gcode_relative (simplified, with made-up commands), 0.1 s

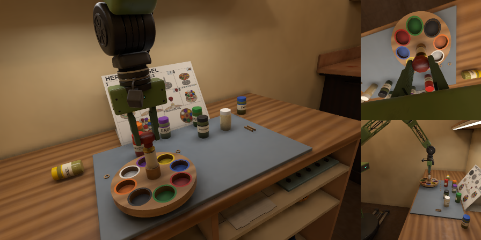R 913 190 158, 0 0 -100, 2 100 0, 34. Base. Camera 512 274 372, 84 -37 -39, -44 -89 -11

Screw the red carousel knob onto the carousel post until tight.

G91 G1 X-0.1 Y-0.3 Z-1.9 A0.1 B-0.2 C0.0 S0.4
